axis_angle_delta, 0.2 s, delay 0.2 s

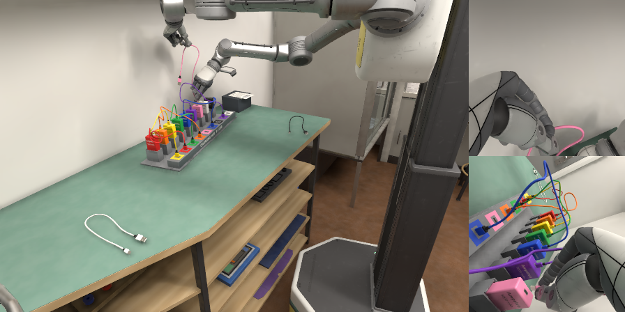R 781 -186 959, 49 15 -86, -4 99 15, 0, tips 17 42 133, 18 57 136, 7 48 67, -11 46 60. L 794 -171 1185, -21 -53 -82, -93 37 0, 0, tips 19 -47 124, 20 -57 125, 7 -48 68, -11 -46 60. Base. Camera 151 986 1373, 32 -82 -48, -94 -34 -4

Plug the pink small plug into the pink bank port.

right position: 0.0 0.0 -0.1; rotation: -0.89 -0.19 -0.42 0.1; gripper: 0.1; thumb: 0.4 3.6 -1.9; index: 0.8 -3.8 -2.3; middle: 0.0 0.0 0.0; ring: 0.0 -0.1 0.0
left position: -0.1 0.1 0.0; thumb: 0.5 -3.4 -2.2; index: 0.7 3.0 -2.5; middle: 0.0 0.0 0.0; ring: 0.0 0.1 0.0
base: 0.0 0.0 0.0
